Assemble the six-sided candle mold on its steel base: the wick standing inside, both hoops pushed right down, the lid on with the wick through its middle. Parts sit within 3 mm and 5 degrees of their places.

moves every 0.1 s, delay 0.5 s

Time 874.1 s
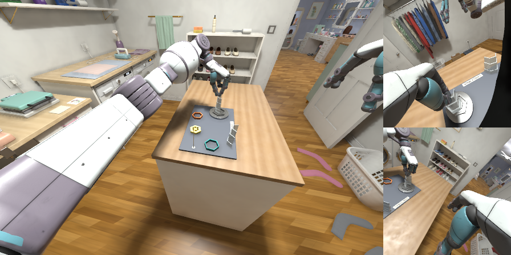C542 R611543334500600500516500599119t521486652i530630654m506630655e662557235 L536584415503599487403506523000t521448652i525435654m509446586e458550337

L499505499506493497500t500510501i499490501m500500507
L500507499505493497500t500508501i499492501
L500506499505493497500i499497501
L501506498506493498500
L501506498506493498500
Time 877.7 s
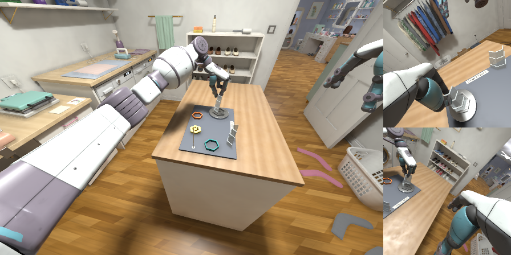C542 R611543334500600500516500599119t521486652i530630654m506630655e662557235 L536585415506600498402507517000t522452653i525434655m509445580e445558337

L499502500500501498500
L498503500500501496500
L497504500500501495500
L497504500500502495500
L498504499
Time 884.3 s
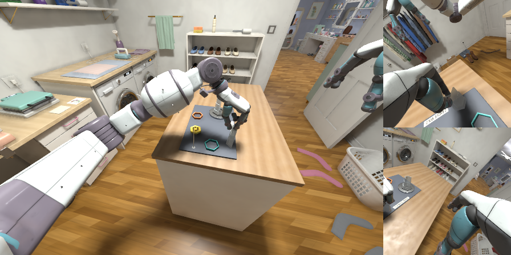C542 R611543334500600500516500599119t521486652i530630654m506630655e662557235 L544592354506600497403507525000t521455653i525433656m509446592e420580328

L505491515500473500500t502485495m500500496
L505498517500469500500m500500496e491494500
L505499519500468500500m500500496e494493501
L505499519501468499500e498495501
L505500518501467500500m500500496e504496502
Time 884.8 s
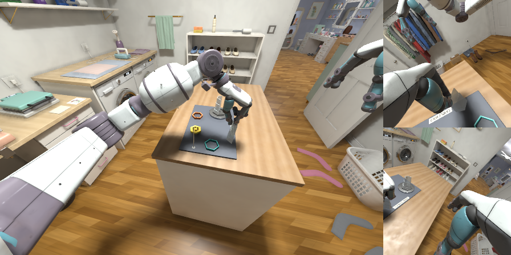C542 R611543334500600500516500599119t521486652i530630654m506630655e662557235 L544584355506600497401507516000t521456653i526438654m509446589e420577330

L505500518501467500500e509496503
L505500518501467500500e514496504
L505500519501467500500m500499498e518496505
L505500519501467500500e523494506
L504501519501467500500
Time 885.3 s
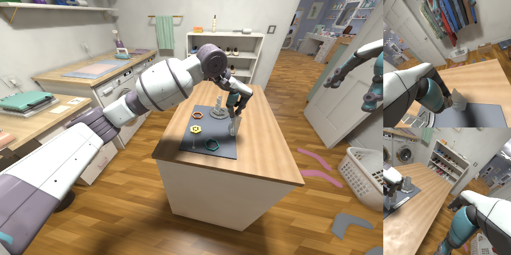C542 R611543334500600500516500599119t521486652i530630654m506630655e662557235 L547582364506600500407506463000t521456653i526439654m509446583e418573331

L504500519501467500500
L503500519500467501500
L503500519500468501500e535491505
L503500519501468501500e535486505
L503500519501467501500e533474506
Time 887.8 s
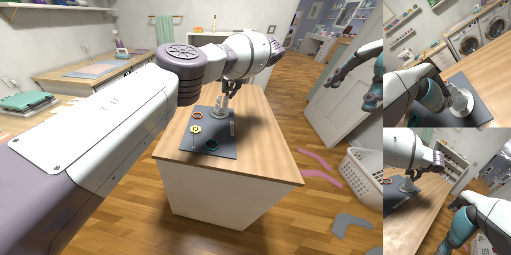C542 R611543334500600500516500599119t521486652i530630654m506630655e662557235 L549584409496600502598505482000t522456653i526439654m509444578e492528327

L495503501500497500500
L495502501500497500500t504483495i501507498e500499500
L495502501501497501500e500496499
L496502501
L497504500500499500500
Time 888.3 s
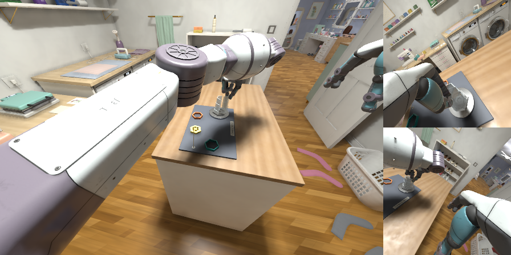C542 R611543334500600500516500599119t521486652i530630654m506630655e662557235 L548584409495600502598505482000t522456653i526439654m509444578e492529327

L498504501
L499504501
L500504500
L500504500
L500504500
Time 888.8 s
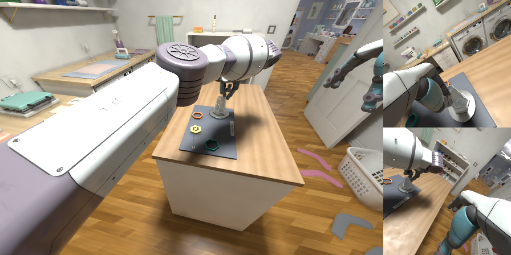C542 R611543334500600500516500599119t521486652i530630654m506630655e662557235 L546586409494600503599507487000t522454653i526436655m509444578e492528328

L500504500
L500503500
hold
hold
L500501500t502491497i501505498
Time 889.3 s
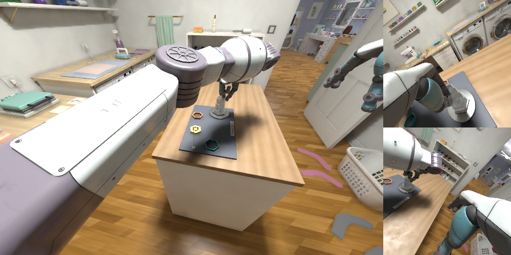C542 R611543334500600500516500599119t521486652i530630654m506630655e662557235 L545588409494600503599506488000t522454653i526436655m509444578e492530328

Lt500499500i500501500
Lt500501500i500499500
hold
Lt501500500i500498501
Li499497501
Lt501503499i499493501
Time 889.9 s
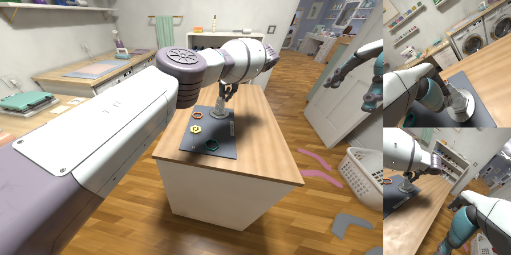C542 R611543334500600500516500599119t521486652i530630654m506630655e662557235 L545589409494600503599506488000t522454653i526437655m509444578e492530328

Lt500508499i498488500m500501506
Lm500502509
Lt499503500i499493499m500501510
Lt500499501i500498500m500500507
Lt500497501i500501500m500500505
Lt500497500m500500503
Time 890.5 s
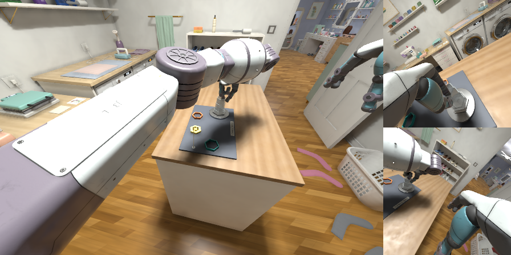C542 R611543334500600500516500599119t521486652i530630654m506630655e662557235 L545589409494600503599506488000t522457653i525434656m509444578e492530328

Lt500497500m500500502
L500497500t500497500
L500492500
L499483499
L497473496500501500500e493477501
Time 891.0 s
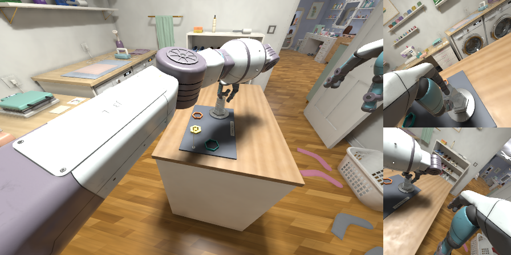C542 R611543334500600500516500599119t521486652i530630654m506630655e662557235 L545589409494600503599506488006t522462653i524425655m509446590e492530328

Re500499500 L493469490500504500500t500501500i500499500e478465504
L486474481500507500500e458463509
L481483473499509500500e449464509
L476490467499511500500e445456504
L472497461499513500500e445454500
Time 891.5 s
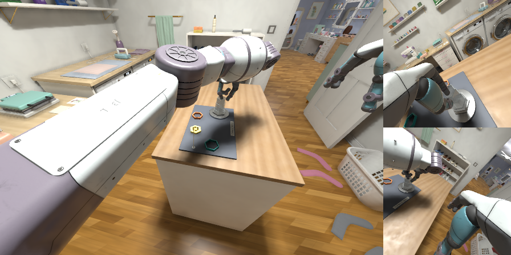C542 R611543334500600500516500599119t521486652i530630654m506630655e662557235 L545586409494600503599506488002t522458653i524425655m509446592e491529328

L469500455499515501500e441462498
L466500450498517501500e439473498
L464500448498517501500e440474494
L463500448499518500500e446467487
L464500447499518501500e449468484
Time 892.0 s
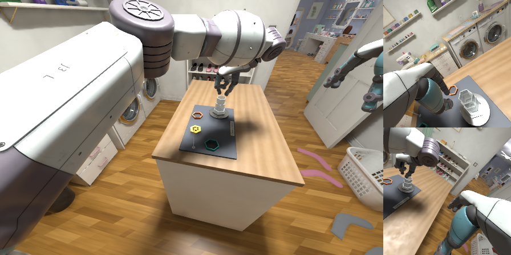C542 R611543334500600500516500599119t521486652i530630654m506630655e662557234 L538574399494600505596507474003t522459653i524424655m509446592e471509331

L464499446498518501500e450476484
L466500448498517501500
L467501452499516501500
L473504461499514500500e459503492
L481507473499510500500e470509497
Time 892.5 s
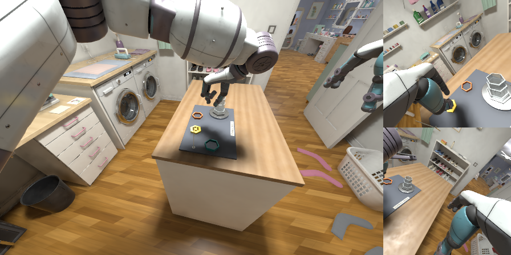C542 R611543334500600500516500599119t521486652i530630654m506630655e662557234 L521574374495600508584508447004t522459653i524424655m509446592e441491328

L490508485499505501500
L497505494499502501500
hold
hold
hold
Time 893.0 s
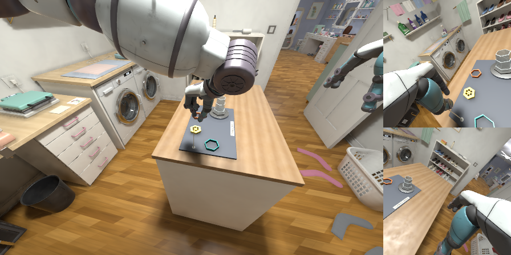C542 R611543334500600500516500599119t521486652i530630654m506630655e662557235 L504574349496599509565510424004t522459653i524424655m509446592e417484321

hold
L500505500
L501510500
L501514500
L500514500
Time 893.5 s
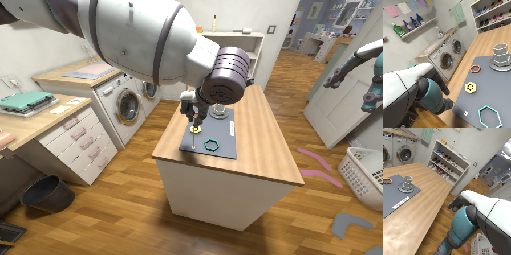C542 R611543334500600500516500599119t521486652i530630654m506630655e662557234 L501576345496600509561509421004t522459653i524424655m509446592e413486321

L500512500
L500508500t500498500i500503500
Lt500495500i501506500
Lt500495500i501506500
Lt500495500i501507500
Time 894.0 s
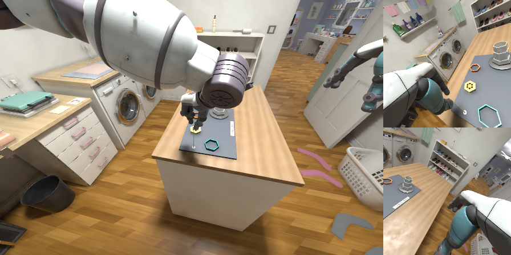C542 R611543334500600500516500599119t521486652i530630654m506630655e662557235 L501580345496600509561509421004t522459653i524424655m509446592e414488322

Lt499495500i500506500
Lt499495500
L500499500t500499499
L500494500t501496498i501505498m500500499e498494497
L501486502m500500496e496490495
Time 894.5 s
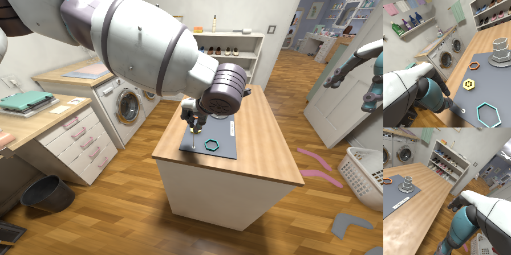C542 R611543334500600500516500599119t521486652i530630654m506630655e662557235 L501583345496600509561509421000t522455653i525429655m509446592e414490323

L506471510500503500500i501502499e495486492
L512459521500506500500i500501500m500500496e495483490
L521452536500510500500e498482490
L529450548500514500500e503486493
L533457556500517500500m500500498e507494499
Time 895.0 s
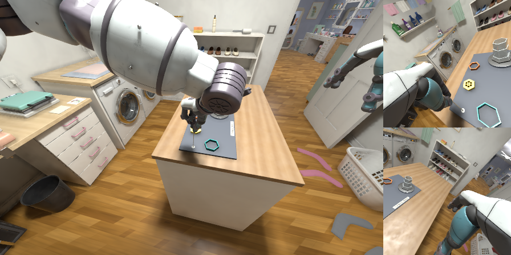C542 R611543334500600500516500599119t521486652i530630654m506630655e662557234 L501582344496600509561509421000t521454654i525435655m509446592e414489323

L534468559500518499500e511501504
L534482559501518499500e514508508
L534493559502517499500e517513511
L534499559502517499500e520518514
L534501559501518499500e521519514
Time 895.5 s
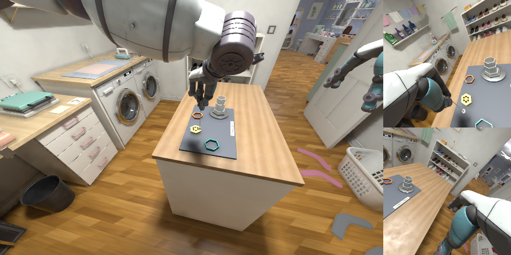C542 R611543334500600500516500599119t521486652i530630654m506630655e662557235 L510562359497600508549509414000t521454653i525435655m509446587e414482319

L533502556501517498500e522521514
L530501551502515498500e521520512
L522501537502511499500e517516509
L513502523502507499500e510510505
L507501511502504499500
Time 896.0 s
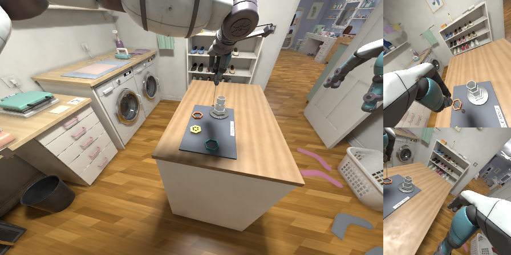C542 R611543334501600500516500599119t521486652i530630654m506630655e662557235 L527552389499600508520508402000t521454653i525435655m509446586e423486323

L502501504501502499500
hold
hold
hold
L500501500
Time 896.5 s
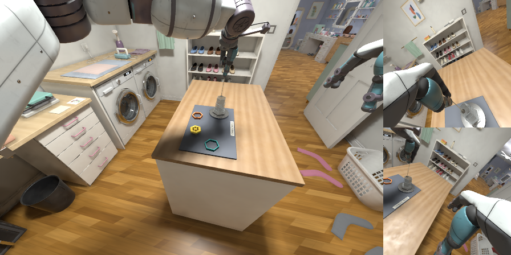C542 R611543334500600500516500599119t521486652i530630654m506630655e662557234 L540552411502600508498508400000t521454653i525435655m509446586e434494328

hold
hold
L500502500
L500504501
L500508501501500500500
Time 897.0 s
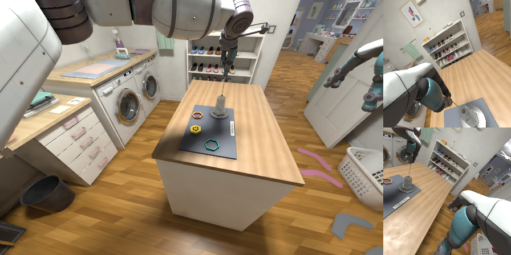C542 R611543334500600500516500599119t521486652i530630654m506630655e662557235 L541552412503600509496509401000t521454653i525435655m509446586e434494329

L500512501
L500519500
L500527500e501509504
L500534500e500513505
L500537500e499515505
L500534500e500515505
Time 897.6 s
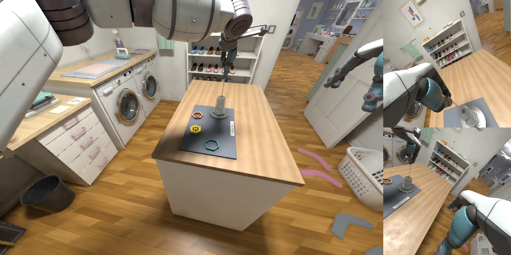C542 R611543334500600500516500599119t521486652i530630654m506630655e662557235 L541554413503599510496510401000t521454653i525435655m509446586e434495329

L500529500e501512504
L500520499
L500513499
L500506500
L500503500
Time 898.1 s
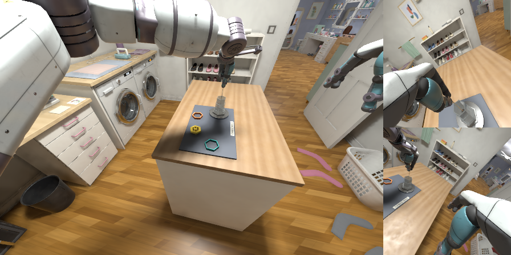C542 R611543334500600500516500599119t521486652i530630654m506630655e662557235 L541569413503599510496510401000t521454653i525435655m509446586e434501332

hold
hold
hold
L500500501
L501501501
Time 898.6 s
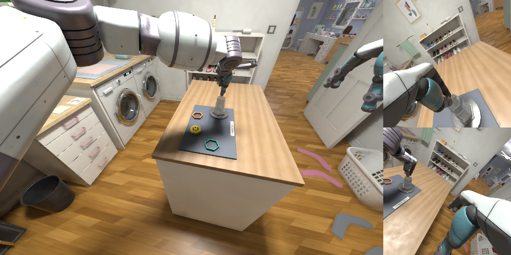C542 R611543334500600500516500599119t521486652i530630654m506630655e662557235 L541579413503599510496510401000t521454653i525435655m509446586e434506333

L501503500
L500503500
L500503500
L500502500
hold
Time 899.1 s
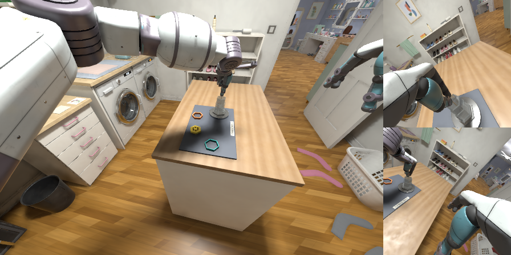C542 R611543334500600500516500599119t521486652i530630654m506630655e662557235 L541579413503599510496510401000t521454653i525435655m509446586e434506333

hold
Lt501496499i500502499
Lt500499500i500501500
Lt500501500i500499500
hold
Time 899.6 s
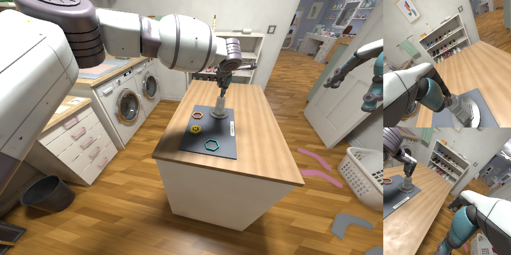C542 R611543334500600500516500599119t521486652i530630654m506630655e662557235 L541580413503599510496510401000t521454653i525435655m509446586e434507333

Li499497501
Lt500500499
Lt500502500i499494501
Lt500507500i498488500m500500502
Lm500500505
Lt500504500i499492499m500500506
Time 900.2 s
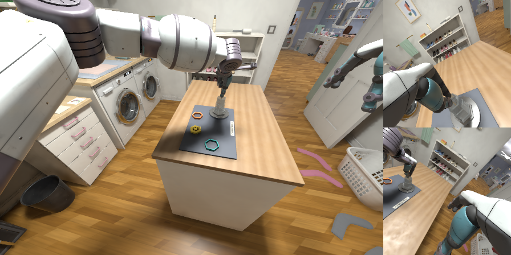C542 R611543334500600500516500599119t521486652i530630654m506630655e662557235 L541580413503599510496510401000t521456654i525436655m509446586e434507333

Lt501500500i500498499m500500503
Lt500498500m500500502
L500499500t500497500m500500502
L500495500t500498500
L500489500
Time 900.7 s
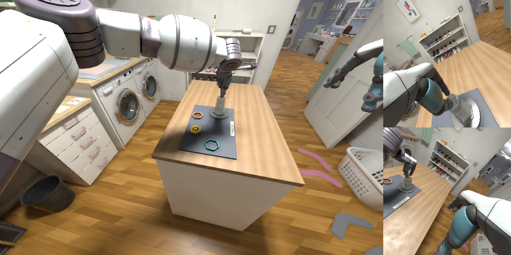C542 R611543334500600500516500599119t521486652i530630654m506630655e662557235 L541580413503599510496510401006t521462653i524425655m509446589e434507333

L500482500e500490497
L500478500e499488496
L500482500e499491497
L500490500e499495498
hold
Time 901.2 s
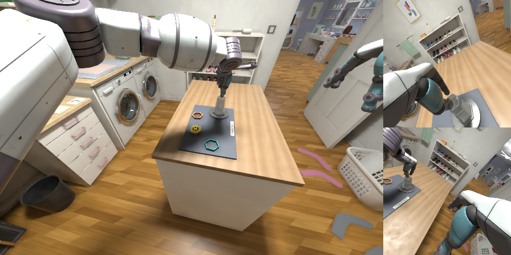C542 R611543334500600500516500599119t521486652i530630654m506630655e662557234 L541579413503599510496510401004t521460653i524425655m509446593e434507333

L500499500
hold
hold
hold
hold
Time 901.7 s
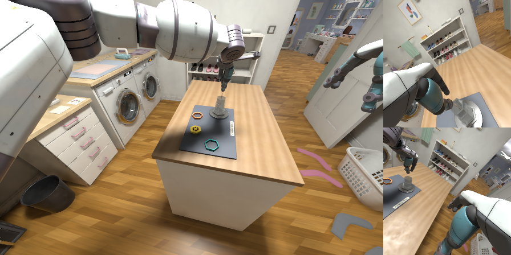C542 R611543334500600500516500599119t521486652i530630654m506630655e662557235 L541571413503599510496510401004t521459653i524425655m509446593e434502332

Lt500507501i500490502m499500506
Lt500524503i500476503m498492529
Lt500540501i503464502m498463553
Lt501542498i508462498m497436551
Lt501531496i509473497m501435530
Lt500518496i507482496m504459507
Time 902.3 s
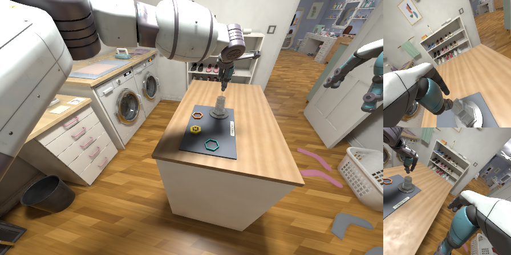C542 R611543334500600500516500599119t521486652i530630654m506630655e662557235 L541571413503599510496510401004t521459653i524425655m509446593e434502332

Lt500508498i503492498m503482500
hold
hold
hold
L498500494499501500500t500492502i500503501m500503500
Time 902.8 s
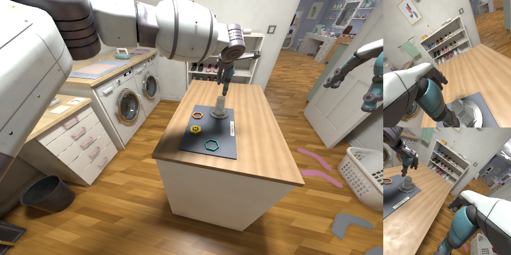C542 R611543334500600500516500599119t521486652i530630654m506630655e662557235 L541571413503599510496510401103t522506654i531378656m506387655e434502332

L496500485499502500500t500489502i500506501m500507500
L491500471499504500500t500488501i500509501m500510500e479493495
L488500458498506500500t499489500i500510500m500511500e472491493
L485505448497507501500t499490500i500510500m501511500e467493492
L484511443497508501500t500490500i500510500m501510500e467496492
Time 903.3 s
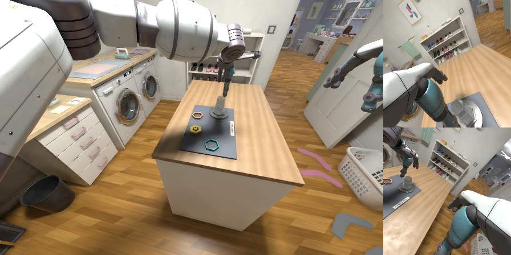C542 R611543334500600500516500599119t521486652i530630654m506630655e662557235 L541571412503599510496510401119t522514652i534370654m509370655e434502332

L483524442497508501500t500496500i500510500m500510500e468501493
L483535441496508501500t500496500i500503500m500505500e472507495
L483545441496508502500i500503500m500504500e476514498
L484548441496509502500t500499500i500499500m500501500e480519500
L485547444496508501500t500498500i500501500e483518500
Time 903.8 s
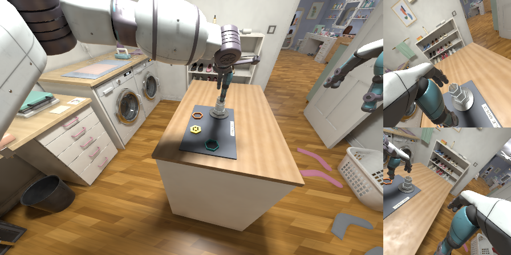C542 R611543334500600500516500599119t521486652i530630654m506630655e662557235 L536572393503600507487508401090t521496654i533385655m509385655e422499329

L486542450496507501500t500499500i500501500m500501500e486518501
L490532462497505501500i500500499e492516502
L494520476498503501500t500498500i500501500m500503500e496508501
L497511488499502501500t500500499i500501500m500500499
L499504495t500501500
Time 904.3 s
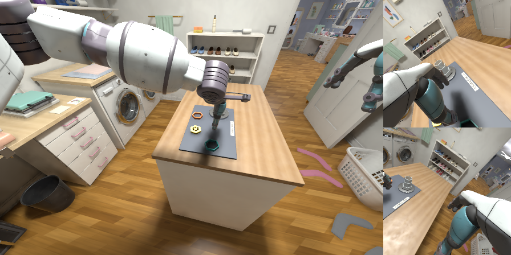C542 R611543334500600500516500599119t521486652i530630654m506630655e662557234 L527592362502600503472503404078t521491654i533392655m509393655e408504327

Lm500499500
hold
hold
hold
L500506501
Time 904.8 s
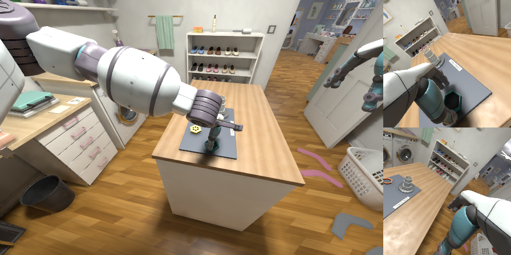C542 R611542334500600500516500599119t521486652i530630654m506630655e662557235 L523604347500600500465501406075t521489653i533393655m509394654e404509327

L500511501
L500514501499500500500
L500512500
L500509500
L500505500t500499500i500501500m500502500
L500502500t500496500i500504500m500505500
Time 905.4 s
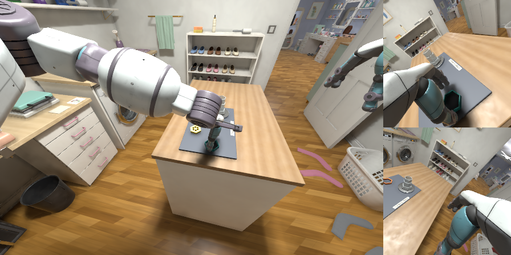C542 R611542334500600500516500599119t521486652i530630654m506630655e662557235 L523605347500600500465500406077t521491654i533394655m509394654e404510328

Lm500505500
Lt500496500i500504500m500505500
Lt500496500i500505500m500505500
Lm500505500
Lt500496500i500505500m500505500
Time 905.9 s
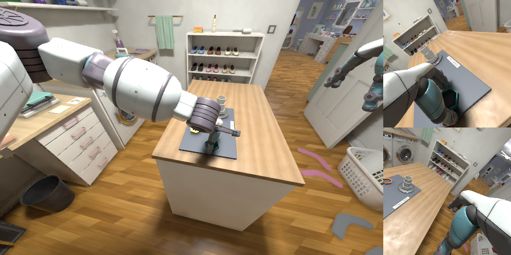C542 R611542334500600500516500599119t521486652i530630654m506630655e662557235 L523610347500600499465499406075t521490654i533394655m509395654e405514329

Lt500496500i500505500m500505500
Lt500496500i500505500m500505500
Lt500501500i500505500m500500499
Lt500499500i500501500m500501500
Lt500492499i500502499m500504499
